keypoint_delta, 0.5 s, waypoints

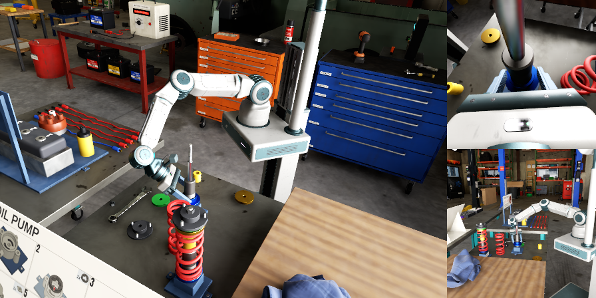R -73 768 916, 76 64 -6, -8 -1 -100, 65. Base. Camera 868, 4 52 85, 100 -7 0

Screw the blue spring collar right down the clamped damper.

R508501457448498578526499591 B500500500
